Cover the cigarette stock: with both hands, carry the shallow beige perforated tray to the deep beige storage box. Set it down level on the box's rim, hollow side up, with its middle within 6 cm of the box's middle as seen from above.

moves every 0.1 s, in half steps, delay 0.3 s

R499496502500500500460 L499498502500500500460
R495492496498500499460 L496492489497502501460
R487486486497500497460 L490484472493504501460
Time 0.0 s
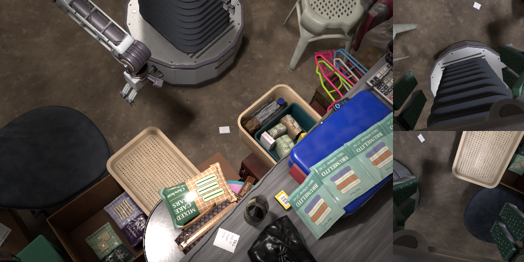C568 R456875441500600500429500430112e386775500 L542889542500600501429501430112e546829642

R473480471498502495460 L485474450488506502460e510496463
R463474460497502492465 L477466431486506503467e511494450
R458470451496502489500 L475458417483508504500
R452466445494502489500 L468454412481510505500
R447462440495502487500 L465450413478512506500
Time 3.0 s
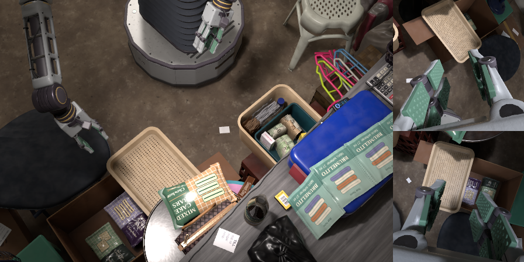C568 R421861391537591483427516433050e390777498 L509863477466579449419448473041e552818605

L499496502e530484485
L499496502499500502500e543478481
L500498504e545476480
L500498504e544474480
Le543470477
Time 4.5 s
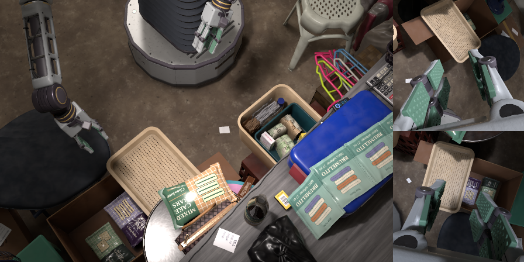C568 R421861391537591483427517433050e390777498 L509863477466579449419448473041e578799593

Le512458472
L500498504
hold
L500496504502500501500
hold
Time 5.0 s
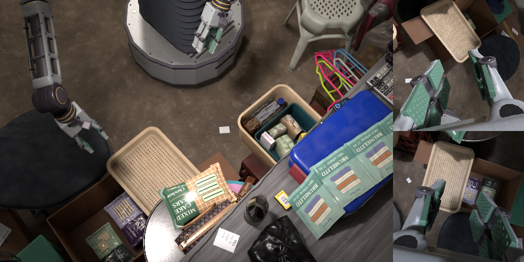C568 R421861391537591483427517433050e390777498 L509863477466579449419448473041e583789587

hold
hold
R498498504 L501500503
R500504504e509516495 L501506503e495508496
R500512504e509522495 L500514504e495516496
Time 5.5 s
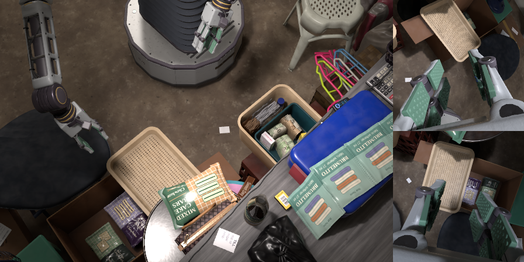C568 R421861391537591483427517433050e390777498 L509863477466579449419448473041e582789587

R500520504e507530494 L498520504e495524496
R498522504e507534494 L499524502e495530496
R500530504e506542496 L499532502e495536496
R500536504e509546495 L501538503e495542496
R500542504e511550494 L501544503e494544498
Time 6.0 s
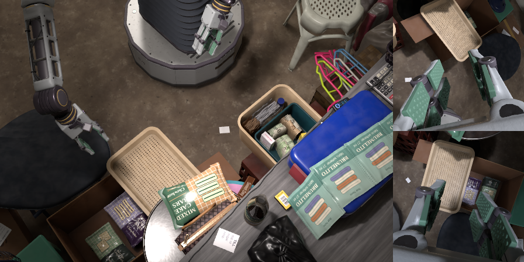C568 R421866391537591483427517434050e390782498 L509868477466579449419448473041e582794587

R500544504e511550494 L501546503e493546497
R500546504e511552494 L498546504e493546497
R498540504e509548495 L499540502e495544496
R498538504e509548495 L499540502e495542496
R500536504e506546496 L501538503e495542496
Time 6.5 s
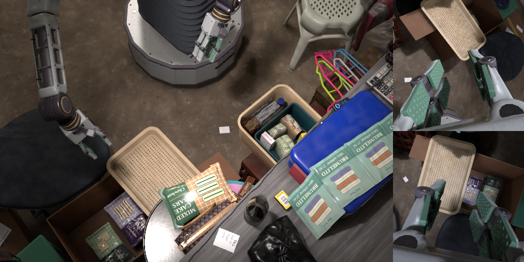C568 R421878391537591483427517433050e391794497 L509880477466579449419448473041e582805587

R500536504e508546497 L501538503e497542497
R500534504e506544496 L501534503e497542497
R500536504e506546496 L499536502e495542496
R500538504e509548495 L499540502e495544496
R498538504e508548497 L498540504e495542496
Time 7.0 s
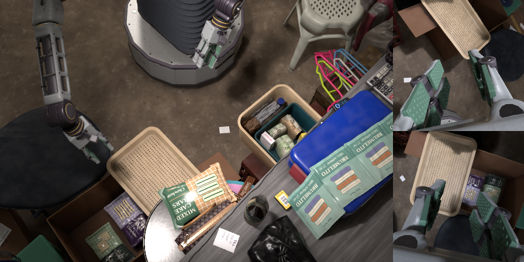C568 R421889391537591483427517433050e391805497 L509891477466579449419448473041e582816587

R498534504e506544496 L500536504e497540497
R500534504e506544496 L501534503e497540497
R500538504e509546495 L501540503e494542498
R500536504e509544495 L499538502e495542496
R498534504e506544496 L499536502e495540496
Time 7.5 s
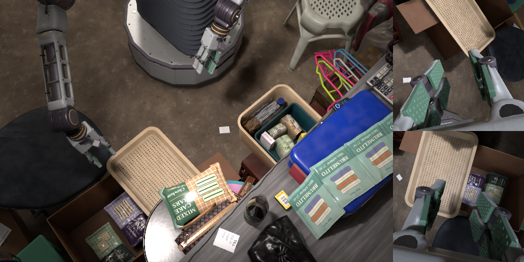C568 R421900391537591483427517433050e391816497 L509902477466579449419448473041e582827587

R498536504e508546497 L499538502e495542496
R500536504e506546496 L501536503e497542497
R500538504e506546496 L501540503e497544497
R500538504e506548496 L501538503e497544497
R500542504e509550495 L499544502e494544498
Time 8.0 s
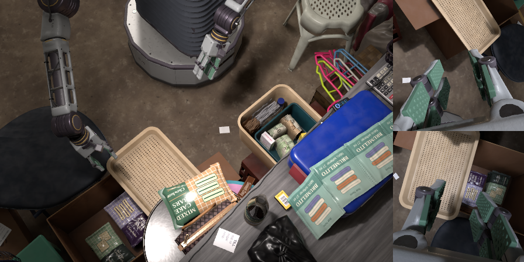C568 R421911391537591483427517433050e391826497 L509913477466579449419448473041e582838587

R501538503e509548495 L499540502e495544496
R499536502e506546496 L499540502e497544497
R498538504e506548496 L499540502e497544497
R500538504e506548496 L501540503e497544497
R500540504e508548497 L499540502e496544498
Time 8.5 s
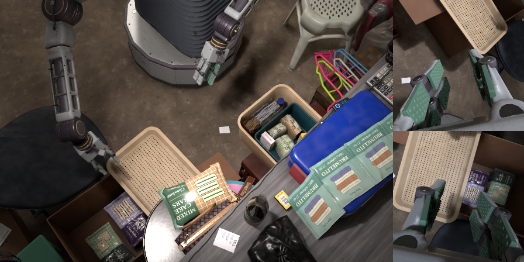C568 R421922391537591483427517433050e391838497 L509924477466579449419448473041e582849587

R498538504e506546496 L501538503e496544498
R498538504e508546497 L499538502e496542498
R501534503e506544496 L501536503e497540497
R501536503e506546496 L499538502e497542497
R500540504e506548496 L499542502e497544497
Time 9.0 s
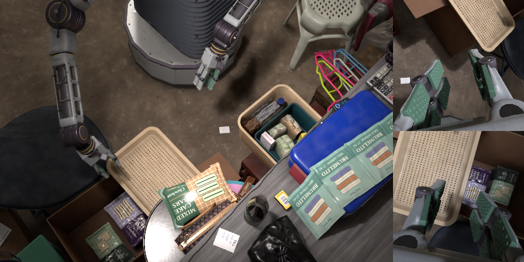C568 R421932392537591483427517433050e391847497 L509934477466579449419448473041e582858587

R498542504e508550497 L499544502e494546498
R499538502e508546497 L499538502e496542498
R501534503e506544496 L501536503e496542498
R500534504e506544496 L501536503e497540497
R500536504e506544496 L501538503e497540497
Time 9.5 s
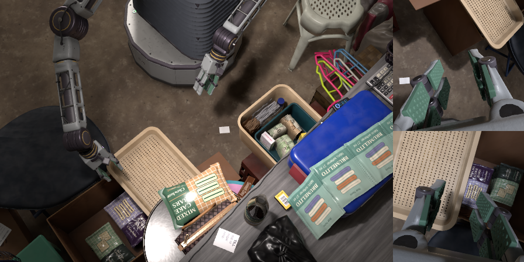C568 R421945391537591483427517433050e391860497 L509947477466579449419448473041e582872587

R498536504e506544496 L500536500e497540497
R499534502e506544496 L500536500e497542497
R499530502e503544497 L499532502e499540497
R501526503e501540498 L499528502e502538496
R500520504e501532498 L499522502e501530498
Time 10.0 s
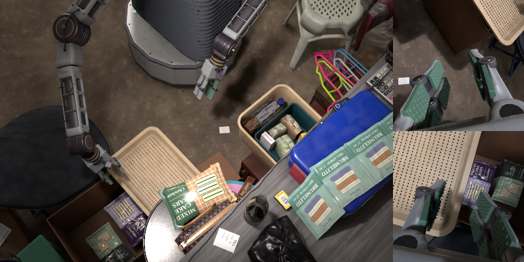C568 R421954392537591483427517433050e391868497 L509956477466579449419448473041e582880587

R501514503e503524497 L499516502e499522497
R499506502 L501508503e496512498
hold
hold
L499498502
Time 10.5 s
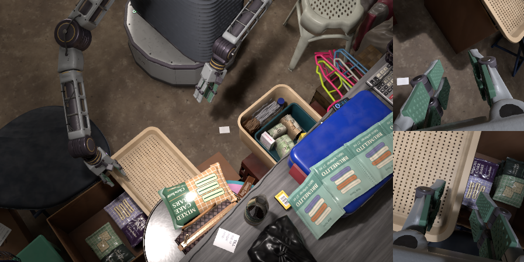C568 R421961391537591483427517433050e390877497 L509963477466579449419448473041e582889587

hold
R501496503
L500500500
R501506503e506514496 L500508500e497510497
R500518504e506526496 L499518502e497522497
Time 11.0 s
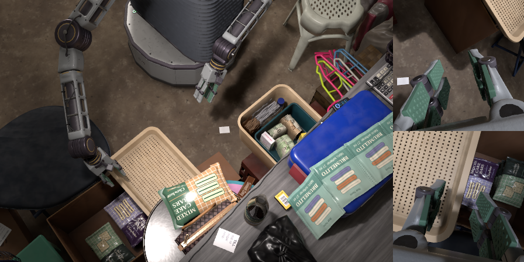C568 R421961391537591483427517434050e390877497 L509963477466579449419448473041e582889587

R500522504e505532498 L501522503e498526499
R499510502e505520498 L499512502e498518499
hold
hold
hold
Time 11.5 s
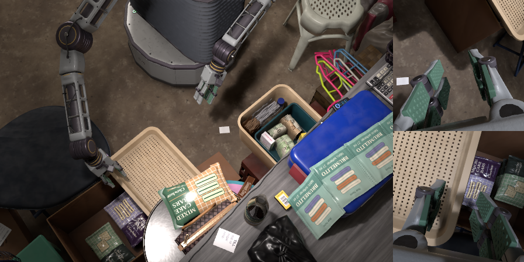C568 R421965392537591483427517434050e390881497 L509967477466579449419448473041e582893587

hold
R508516497
R516536489
R518548488
R519546491
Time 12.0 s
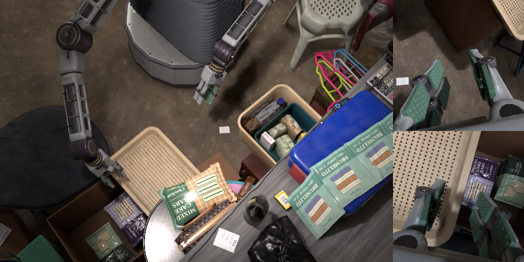C568 R421966391537591483427517433050e391882497 L509967477466579449419448473041e582893587

R516538494500502500500
R513526495
R507512499
hold
hold
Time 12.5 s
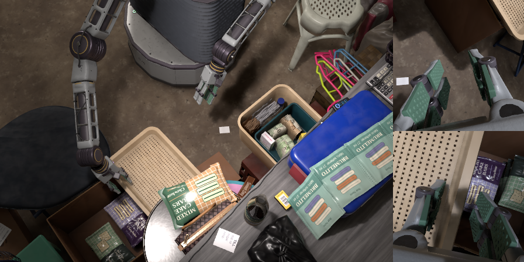C568 R426978388537591483427518434050e403889493 L509967477466579449419448473041e582893587

hold
hold
hold
R499494502
hold
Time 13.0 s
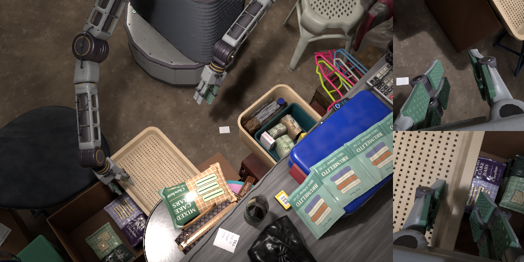C568 R426979388537591483427517434050e403890492 L509967477466579449419448473041e582893587

hold
R499496502
hold
R499496502500500500460
R501494503500500500460
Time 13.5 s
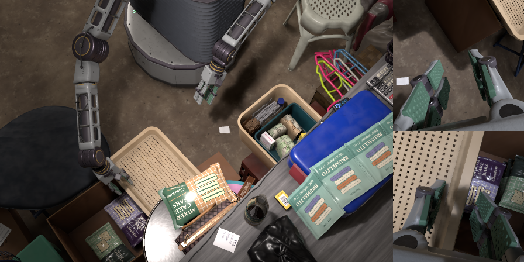C568 R426979388537591483427517434050e403890492 L509967477466579449419448473041e582893587

R501494503500500500460
R501494503500500500470
hold
hold
R500496504
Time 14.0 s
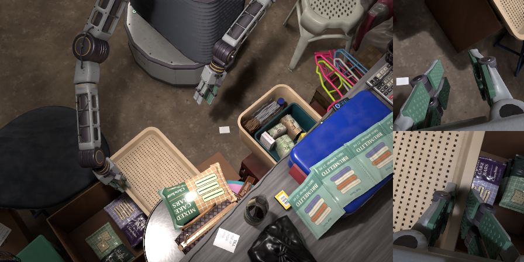C568 R426979388537591483427518434018e404890492 L509967477466579449419448473041e582893587

R502494516497502501500e476494511
R506494531497504501500e455488524
R509496541497506501500
R512496542497506501500
R513496545497508501500
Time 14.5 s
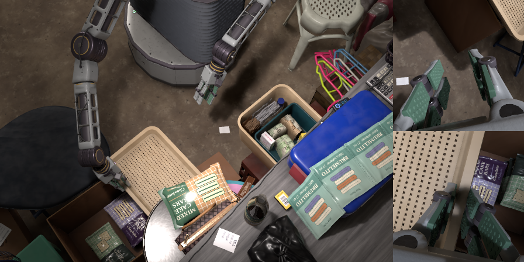C568 R426978391537591483425518436018e399888495 L509967477466579449419448473041e582893587

R513496545497508501500
R514498549500508500500e464498537
R514498554500508500500e468510543
R516498559499508502500e470516550
R518498564499510502500e470518555
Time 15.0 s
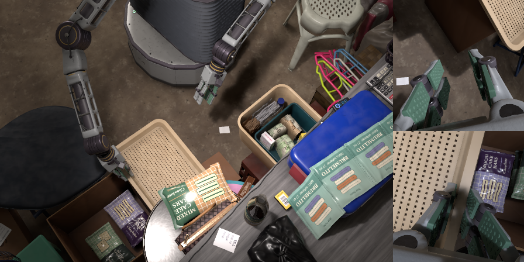C568 R429978401535591480421518441018e388884501 L509967477466579449419448473041e582893587

R520498574499512502500e468514558
R524500582500514500500e467504557
R525500583500514500500 L502496501
R525500583500514500500
R525500583499514502500
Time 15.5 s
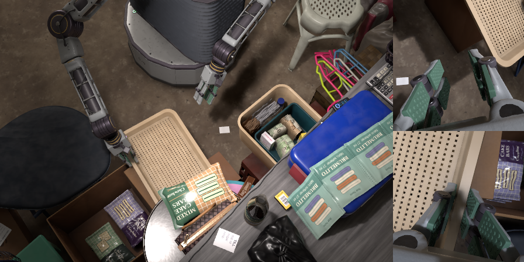C568 R434978419532591475414517452018e377886518 L509967477466579449419448473041e582893587

R526500581499514502500 L499496502
R527502579502514501500
R523502569502512501500
R518502555502508501500
R513500536502504501500
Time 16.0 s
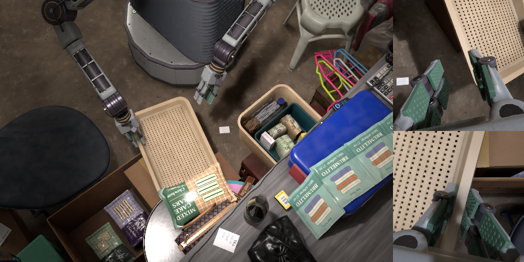C568 R441977439529591470408517465018e371887533 L509967477466579449419448473041e582893587

R505502518
hold
hold
L500514496
L496530489
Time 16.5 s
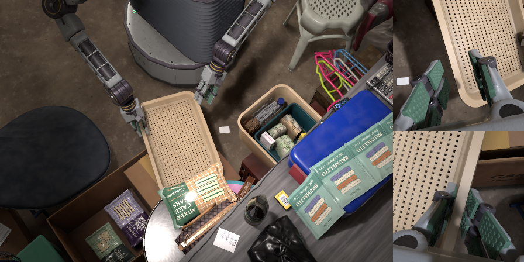C568 R443977447528591468407518469018e370889539 L509967477466579449419448473041e582893587

L491540485
L488538482
L488536482
L488528482
L491522485
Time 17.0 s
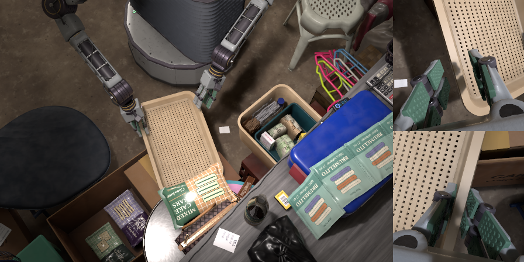C568 R443977447528591468407518469018e370889539 L508974474466579450419448473041e578896585

L494516489
L496506494
hold
hold
L501498503
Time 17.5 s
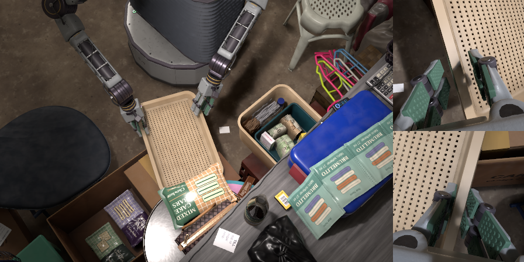C568 R443977447528591469407518469018e370889539 L505981470466579449419448473041e569898582

L501498503498500499460
hold
hold
hold
L500496500500500500500
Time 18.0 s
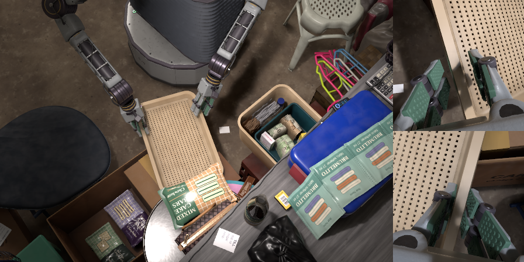C568 R443977447528591469407518469018e370889539 L505981470466579449419448473031e569899582

hold
R499498502 L499494502e501492494
R499484502 L499476502
R501466503 L501452503
R503444503e500504515 L502428505
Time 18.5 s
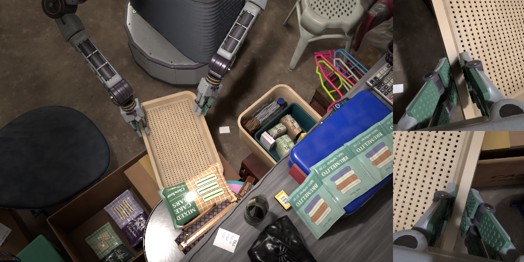C568 R443977447528591469407518469018e370889540 L505981470466579449419448473017e569898582

R503436508e504514526 L502416510
R505432509e510526533 L503414512
R503438508498498504500e510524526 L503426512499502502500
R502462505 L501454509
hold
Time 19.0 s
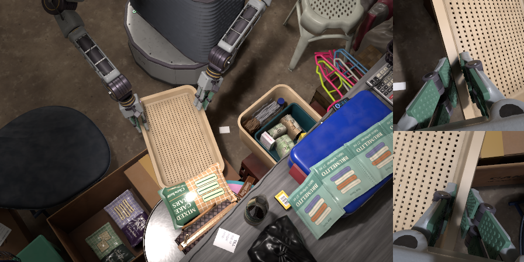C568 R444966448528591470407519469018e370889543 L506967472467579449419449472017e575894582

R500498500
hold
hold
hold
hold
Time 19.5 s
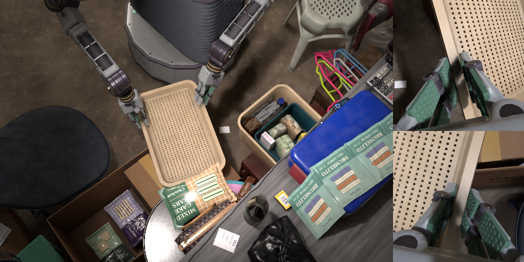C568 R444960449528591471407519469018e371892547 L506960473467579449419448472016e580891583

L497492501
hold
hold
hold
R504468506e501502503 L501466509
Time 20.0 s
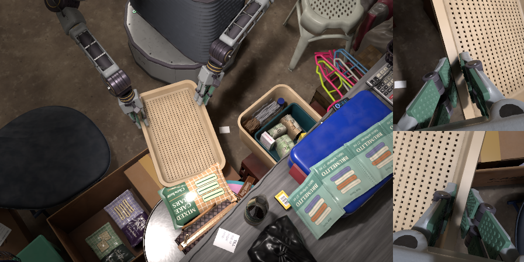C568 R444960449528591470407519469018e371892547 L506960473467579449419448472016e580891583

R508438512498496504500e508516517 L504436517500500500500
R512410518e506512516 L509408525
R515400520497496503500e501504507 L512398529500500500500
R519390521497494503500e510516502 L513390530500500500500
R521390522e512516492 L516390533500500500500
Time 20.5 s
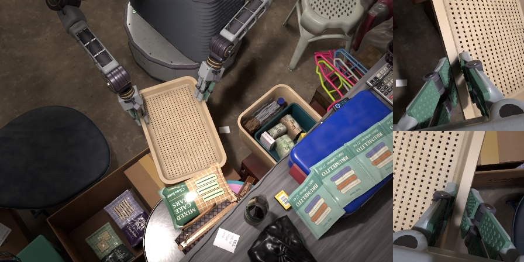C568 R445949451529591471407519468018e372894550 L507949475468579448420448470016e585887584

R526390520498494504500e504504476 L521390533500500500500
R529392519498494504500 L523392532500498500500
R534392517498494504500 L529394530e538452514
R539394517497494503500e494472434 L536396528500498500500e537450516
R550396511497494503500e494462419 L544398525500498500500e537452520
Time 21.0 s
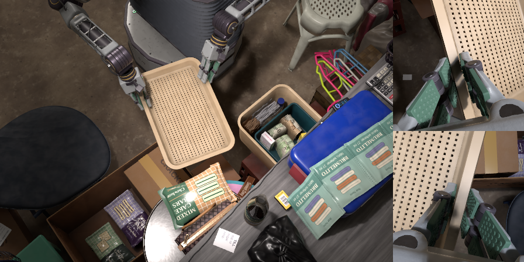C568 R451922456529591472408519465018e373895548 L511922483470579446421448467016e596877588

R557402505499492502500e503458403 L551404522500498500500e534458521
R567414492499492502500 L561416511501496498500e530462522
R573432481497492503500 L565432500501496498500e525470522
R578450470497490503500 L570452489501494498500e520478519
R581464463497490503500 L573464483499494497500e515480515
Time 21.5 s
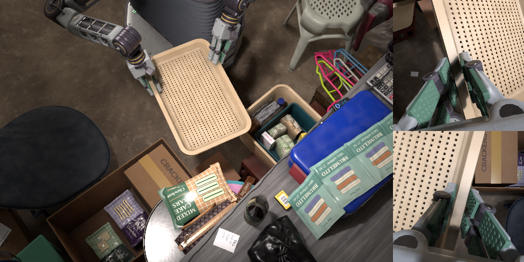C568 R464897458531591474410519460018e374887527 L523897488472579445423448463016e606865593

R580480456497490503500 L570480478499492497500e513488514
R578488451497490503500 L568490473499492497500e509494510
R574496449495490502500 L565496471499492497500e503498503
R570502449496490500500 L560502471499492497500e501502503
R565506450496490500500 L555506474499492497500
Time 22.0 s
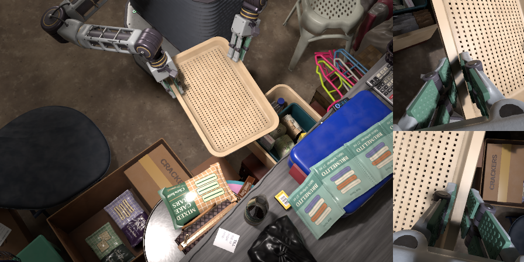C568 R483890449532592476414519453018e378872506 L539890483476579444426448458016e609861597

R563508451495490502500 L553508473498492499500
R559510454495492502500 L550512474498492499500
R558512455495492502500 L550514476499494497500e497502497
R560514452495492502500 L550516474499492497500e496498494
R565518450495490502500 L556518472499492497500
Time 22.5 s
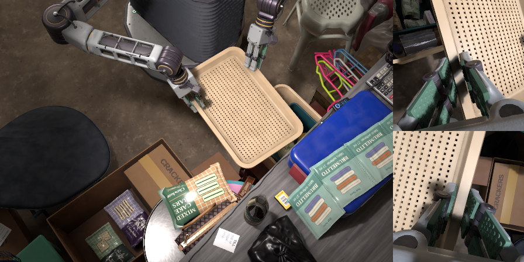C568 R503893435535591480419519445018e390842487 L556893474481579442431447451016e609863598

R570522448495490502500 L558522471499492497500
R576526445494490504500 L564528469499490497500
R584532442494490504500 L569532466499490497500
R587536444495488502500 L573536468499490497500
R588542448495488502500 L572540470500490496500e487508486
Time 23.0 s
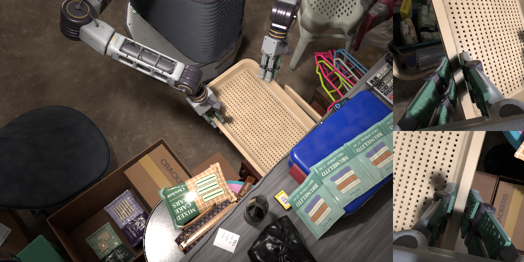C568 R520899422537591483424520438018e412823478 L570899466486579440435447445016e608864596

R584544456493490501500e622508479 L569544475500490496500e488508488
R582546466493492501500e617516485 L568546484500492496500e489514491
R571544481493492501500e603514492 L559544495499494497500e493518497
R557542494e593504501 L549542503499496497500e495518502
R540532502e577492507 L536534511499498497500e499516506
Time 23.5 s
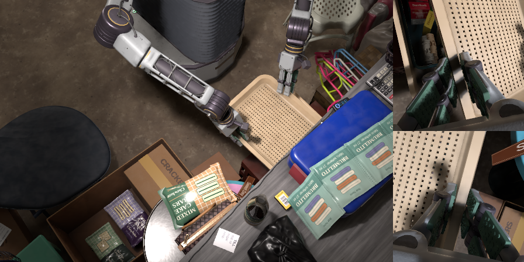C568 R542911410539591487430520431018e441823471 L588911458492579439440447439016e605867593

R527524507494498504500e561492509 L524526515e499514506
Re537496505 L510512511e499508502
R502502501495500502500 Le497502497
hold
hold
